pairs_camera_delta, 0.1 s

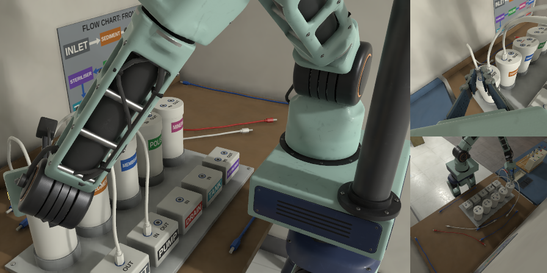R -302 72 721, -47 2 88, 86 -24 46, 14. Base. Camera 626, 1 -88 -48

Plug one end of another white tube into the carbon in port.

position x=+0 y=+5 z=+3 rotation rx=-0.5 ry=+0.0 rz=+0.0 grip=-14 | base forward=+0 left=+0 turn_left=+0.0
